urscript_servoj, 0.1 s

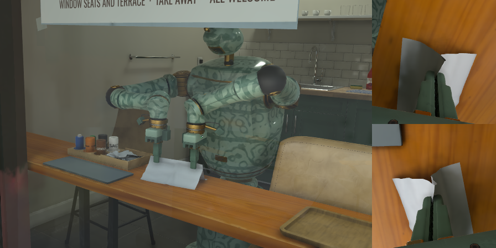R joints 95 30 -85 115 118 -114 17, 461 -91 67, 0 -1 -100, -97 -25 0, 2. L joints 122 19 -115 118 117 -78 41, 425 51 66, 0 -1 -100, 97 24 0, 2. Torso joints 178. Base. Camera 1532 846 474, -78 -59 -19, -61 79 4
servoj([1.6646, 0.5266, -1.4914, 2.0030, 2.0640, -1.9941, 0.2975]) # right
rq_move(251) # right
servoj([2.1361, 0.3334, -2.0019, 2.0608, 2.0349, -1.3539, 0.7078]) # left
rq_move(251) # left
set_torso([0.178])
set_base([0.000, 0.000, 0.0000])

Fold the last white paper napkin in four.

servoj([1.7216, 0.5393, -1.4983, 2.0584, 2.1297, -2.0022, 0.3483]) # right
rq_move(255) # right
servoj([2.1886, 0.3340, -1.9807, 2.1105, 2.0871, -1.3647, 0.7425]) # left
rq_move(255) # left
set_base([0.000, 0.000, -0.0004])
